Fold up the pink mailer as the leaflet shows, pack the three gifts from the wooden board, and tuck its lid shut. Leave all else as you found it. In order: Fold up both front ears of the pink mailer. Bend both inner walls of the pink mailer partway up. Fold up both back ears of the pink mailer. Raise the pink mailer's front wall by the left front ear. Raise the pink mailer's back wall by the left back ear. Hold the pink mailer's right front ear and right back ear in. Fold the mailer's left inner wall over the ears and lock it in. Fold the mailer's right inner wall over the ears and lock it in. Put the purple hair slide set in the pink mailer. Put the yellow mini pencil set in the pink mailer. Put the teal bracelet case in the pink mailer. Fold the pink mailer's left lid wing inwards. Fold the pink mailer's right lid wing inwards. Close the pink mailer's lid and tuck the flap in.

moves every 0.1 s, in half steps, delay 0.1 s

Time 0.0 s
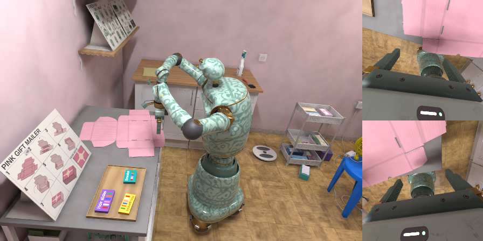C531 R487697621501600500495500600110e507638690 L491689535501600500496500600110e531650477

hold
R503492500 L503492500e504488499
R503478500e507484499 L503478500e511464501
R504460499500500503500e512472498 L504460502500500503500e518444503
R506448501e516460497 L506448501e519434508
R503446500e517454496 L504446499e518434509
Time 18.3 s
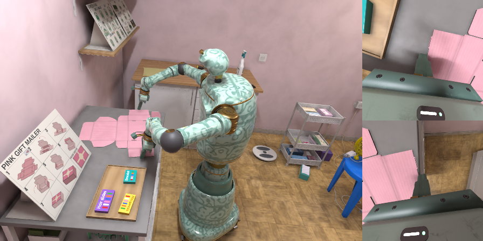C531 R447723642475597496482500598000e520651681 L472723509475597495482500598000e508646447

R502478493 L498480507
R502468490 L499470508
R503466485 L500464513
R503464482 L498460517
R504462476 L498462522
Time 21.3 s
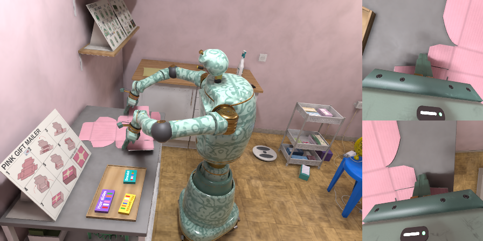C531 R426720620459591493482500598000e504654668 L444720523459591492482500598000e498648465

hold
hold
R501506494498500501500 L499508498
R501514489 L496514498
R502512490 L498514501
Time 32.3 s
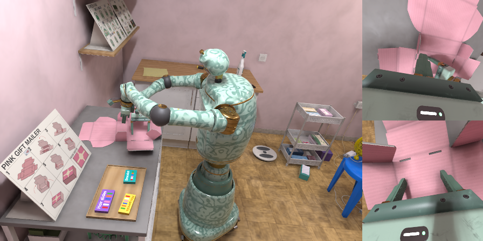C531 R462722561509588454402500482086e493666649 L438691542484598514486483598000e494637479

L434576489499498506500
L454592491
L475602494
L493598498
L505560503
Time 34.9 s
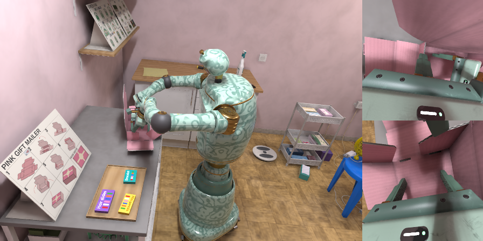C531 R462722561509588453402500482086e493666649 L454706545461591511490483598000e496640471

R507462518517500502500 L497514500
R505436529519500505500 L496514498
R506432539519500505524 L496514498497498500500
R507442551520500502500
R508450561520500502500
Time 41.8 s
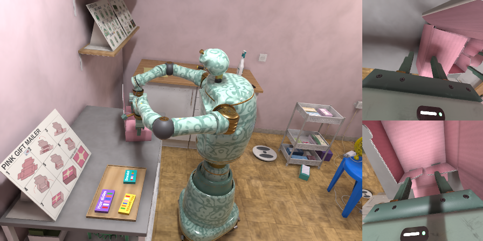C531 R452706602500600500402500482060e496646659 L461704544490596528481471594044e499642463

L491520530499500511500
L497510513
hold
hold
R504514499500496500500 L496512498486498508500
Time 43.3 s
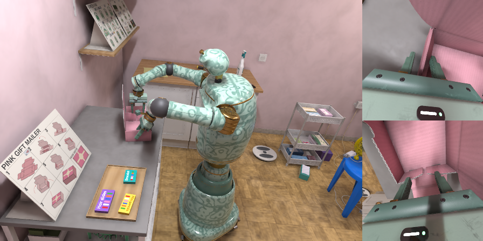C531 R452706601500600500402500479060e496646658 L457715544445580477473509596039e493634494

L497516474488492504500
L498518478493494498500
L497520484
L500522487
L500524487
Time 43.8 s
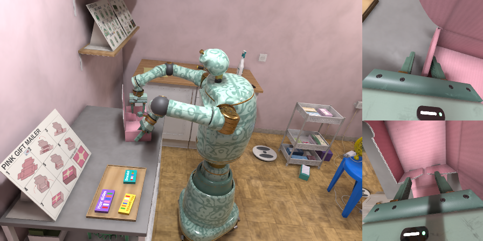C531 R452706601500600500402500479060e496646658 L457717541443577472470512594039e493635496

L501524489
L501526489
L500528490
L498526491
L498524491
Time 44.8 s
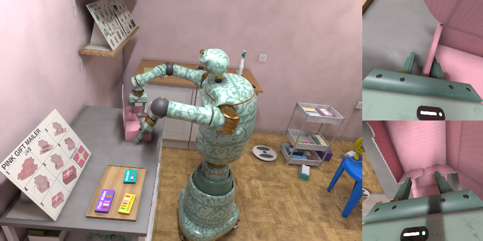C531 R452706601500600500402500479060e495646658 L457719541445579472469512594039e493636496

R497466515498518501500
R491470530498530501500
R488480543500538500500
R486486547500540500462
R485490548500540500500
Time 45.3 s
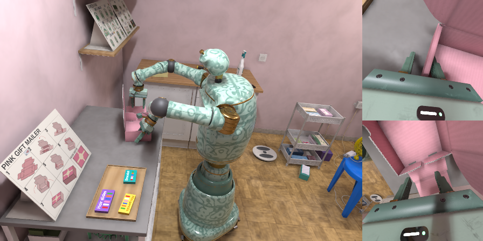C531 R451700608500600500400500502059e498642661 L457719541445579472469512594039e493636496

R485494548502540499500
R486498547502538499500
R486500547500538500500
R486504550500538500500
R486506550500540500500
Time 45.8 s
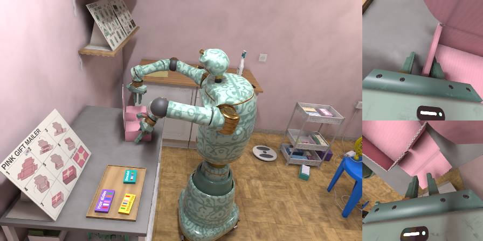C531 R447699622500600500408500540022e503640668 L457719541445579472469512594039e493636496

R485508548500540500500
R485510545500538500500
R485516545502538499500
R487520544502538499500
R487524541501540502500
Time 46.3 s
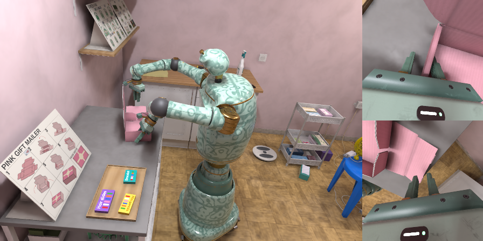C531 R444702635501600500428501569022e506641671 L457719541445579472469512594039e493636496

R487528538501540502500
R489536534500538500500
R491542528500538500500
R492546519500538500500
R493548511500538500500
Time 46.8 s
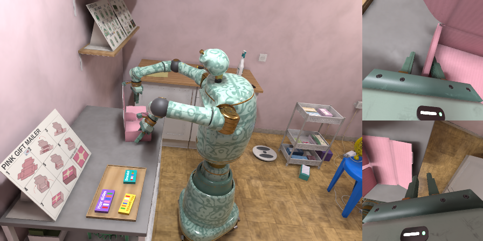C531 R442710642500600500454500589022e507644672 L457719541445579472469512594039e493636496

R497550503500538500500
R499548496501538502500e492508493
R502534486501524502500
R502514478497508500500
R503496472487500497500
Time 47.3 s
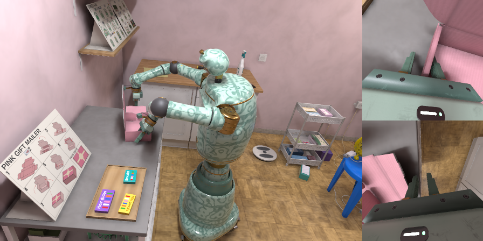C531 R442721641500600500480500598022e505647670 L457719541445579472469512594039e493636496

R504482466475500494500
R506480459467500494500
R508486455467500494500
R509496444469500494500
R510502438472500494508
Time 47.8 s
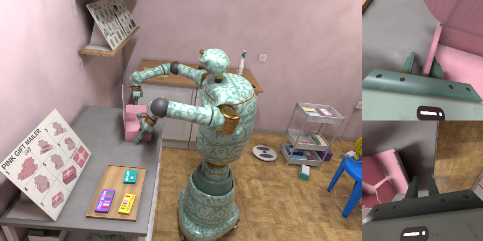C531 R444717631505596474481526595022e506649671 L457719541445579472469512594039e493636496

R507490451482500497500
R503472469493500498514
R503462475
R504462473500498500512
R505462471501498502500
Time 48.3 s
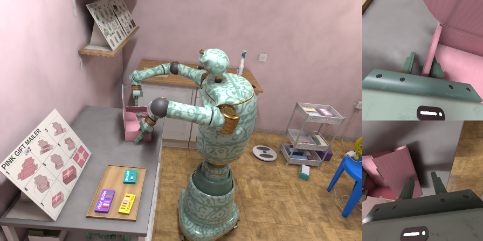C531 R446712623507594467482534592055e506648671 L457719541446579472469512594039e493636496

R507466464503500500500
R508470450506500501500
R510476438506500501494
R510486430504500505500e481482479
R511500424502500509495
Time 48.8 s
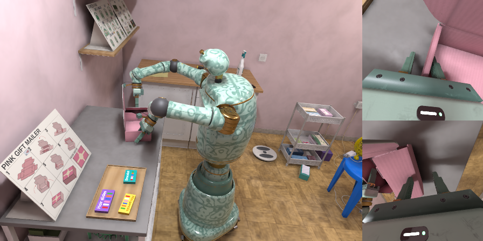C531 R448703611506595470481531593050e504644669 L457719541446579472469512594038e493636496

R507516433500500513500
R505524445498498514500
R501520466498498510500
hold
hold
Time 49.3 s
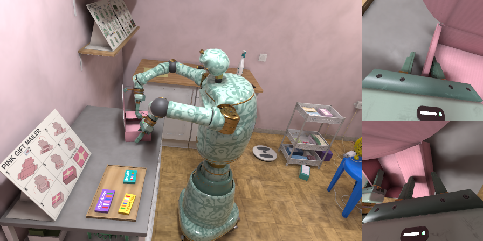C531 R450706597497595470478529593044e501644666 L457719541446579472469513594038e493636496

hold
R490512498508500514500
R485520497517502527497
R483524498519504533500
R484522503518506535497
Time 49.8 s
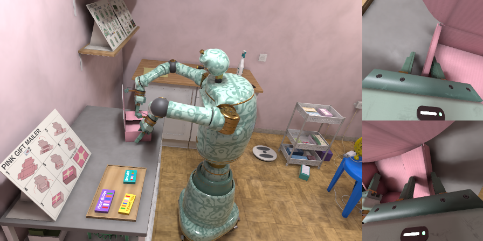C531 R449709597485596476475519595042e501644666 L457719541446579472469513594038e493636496

R487520506516508536500
R486520508516508536500
R484520515516510536500
R483518521515510534500
R482516522513512536500
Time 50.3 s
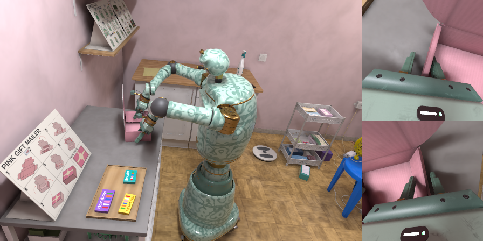C531 R446714599454588492480498598039e501646666 L457719541446579472469513594038e493636496

R482514522512512534500
R483516521512510521500
R486516521509508508500
R488518517508506501500
R491522515
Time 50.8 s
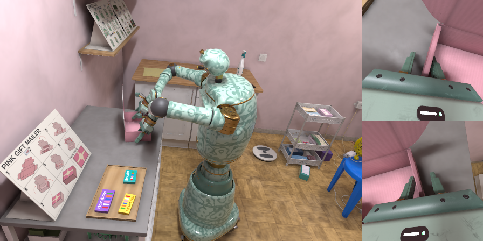C531 R443716602437578502489488599039e501651666 L457719541446579471469513594038e493636496

R493524513504502499500
R493522513
R493524513e499504498
R494528512e497504497
R493528511
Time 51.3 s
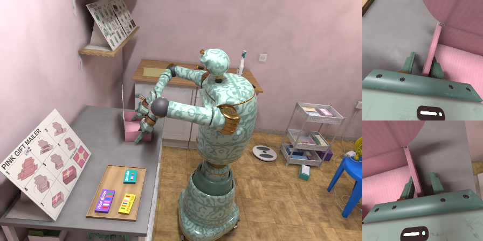C531 R443718603437578504489487599039e501651665 L457719541446579471469513594038e493636496

R495528509
hold
hold
R493524511 L493502501497500505500
L493480508498500504500
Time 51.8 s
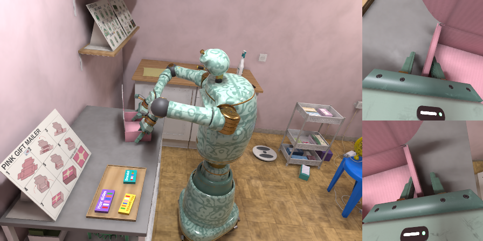C531 R443719603438579504489487599039e501651665 L457719541447579471468513594039e493636496

L504450515503504500500
L522428521509508492500
L532420521516510487500
R492520506 L535420515517508486500
R494504499 L530428496511506488500
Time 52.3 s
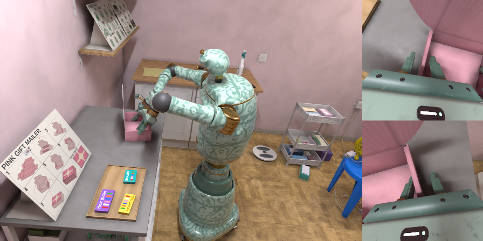C531 R443719603439579503489487599039e501651665 L462704545449584480474507596038e494627492

R497482493501498502500 L523442471505504493500
R510454490497496497500 L515462445499508496500
R528428493496494488500 L509478428498514494500
R540416499492490481500 L503490421497524493500
R540420501491488479538 L497498420492532491500
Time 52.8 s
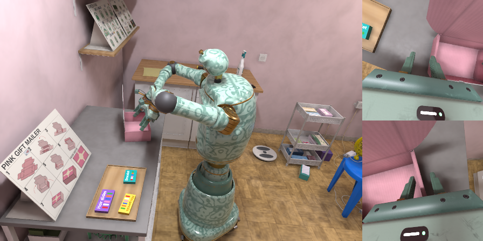C531 R447708602443582500485490598038e502646667 L466692533453587487483506598038e499618476

R528446503493478485500 L492502419492534491500
R514474504498466491500 L490502421492534491534
R506490508502460496500 L489504419491536489500
R503494507502460496500 L489506419491536489500
R505494506500460497500 L487506420492536491500
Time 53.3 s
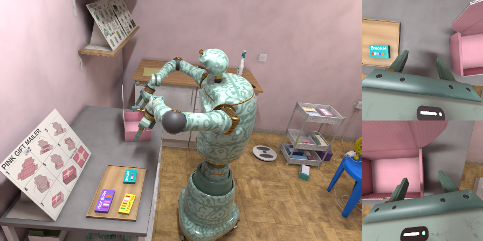C531 R452698603455588483456495590076e511641675 L464693510459591496519513597072e512627446

R505494506500460497500e521498517 L487506420492536491500
R506494508502462499500 L486506422491536489500
R506494508502462499500 L484506420491534489500
R505498506502460496500 L483508421492536491500
R505502506502460496500 L484510423492536491500
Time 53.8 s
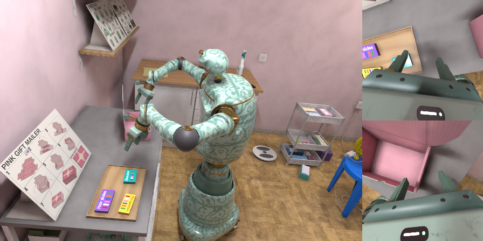C531 R453697605465589469427495569076e516642679 L460695490467595503551515585072e524634433

R504508502500460497500 L484510423492536491500
R502510499502460499500 L483508421491536489500
R497510497502460499500 L483510421491536489500
R497510497503460497500 L483510421492536491500
R497508497502460496500 L483512424492536491500
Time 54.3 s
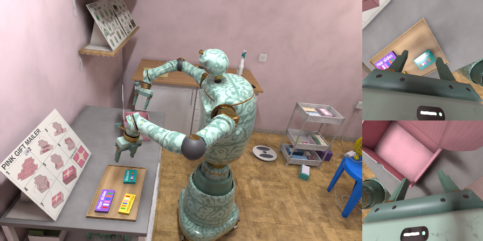C531 R453699605479590461409497542076e515643679 L455697471477597506574514566072e528638429

R499508496500460497500 L483512424492536491500
R499510496502460499500 L483514424491536489500
R497510497502460499500 L481514425492536491500
R497508497502462496500 L481516425492536491500
R497508497502462496500 L481518425492536491500
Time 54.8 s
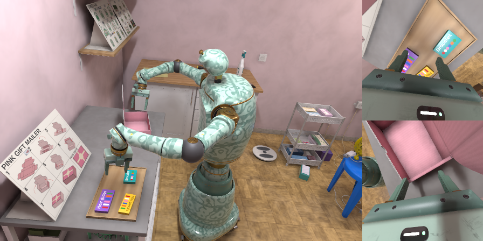C531 R452701604496590457400499506076e510645675 L450700452488599506592509537072e528642429

R499508496502460499500e476500476 L481520425491536492500
R499510496502462499500 L481524428491536492500
R499512498502478499500 L483532437491534492500
R500520500500492500500 L486538447492530491500
R500520500 L492528468493520495500
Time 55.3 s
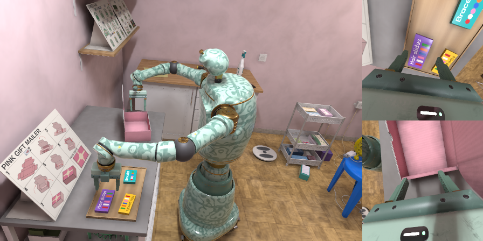C531 R452704603510591459402501478076e504646669 L445707433498600503600502506072e520646435

R501518502 L496512485496510498500
R501516502
hold
hold
hold
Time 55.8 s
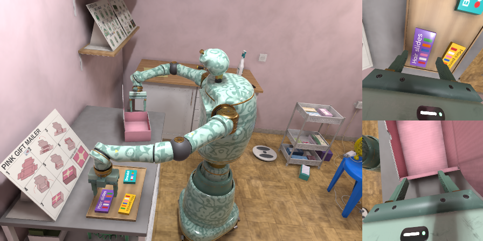C531 R452706603510590458403500478076e504648669 L445710430500600501600500499072e516648438

L498522501
L497544503500502500500
L497554503
L498546501
L500528500
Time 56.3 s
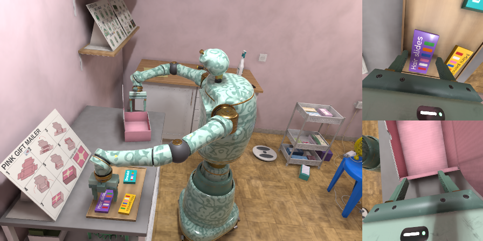C531 R452706603510590458403500478076e504648669 L444718431500600501600500498072e515652439

hold
hold
L498498501498500501476
hold
hold
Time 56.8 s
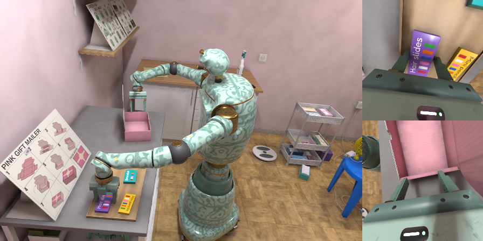C531 R452706603510590458403500478076e504648669 L444721431499600500600501498054e515654439

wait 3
L498498501
L498490501
L498476501
L500448500e504468492
L500426500
